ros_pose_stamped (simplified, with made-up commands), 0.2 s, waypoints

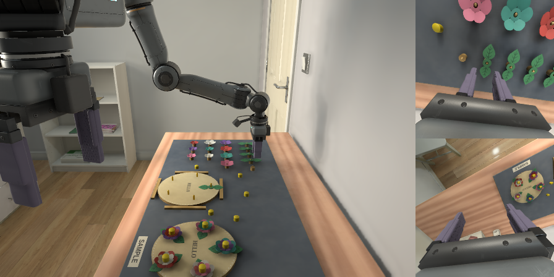R 325 -430 373, 0 0 -100, 0 100 0, 94. L 461 376 60, 0 0 -100, -26 97 0, 37. Base. Camera 580 -662 530, -28 89 -37, 96 29 -1
right_pose: {position: {x: 0.3254, y: -0.4296, z: 0.3735}, orientation: {x: 0.000, y: 1.000, z: 0.000, w: 0.000}}
right_gripper: {position: 0.0940}
left_pose: {position: {x: 0.4606, y: 0.3760, z: 0.0602}, orientation: {x: 0.132, y: -0.991, z: 0.000, w: 0.001}}
left_gripper: {position: 0.0372}
base: {forward: 0.0000, left: 0.0000, turn_left: 0.000}

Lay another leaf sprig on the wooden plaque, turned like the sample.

left_pose: {position: {x: 0.4606, y: 0.3760, z: 0.0542}, orientation: {x: 0.132, y: -0.991, z: -0.001, w: 0.001}}
base: {forward: 0.0000, left: 0.0001, turn_left: 0.000}
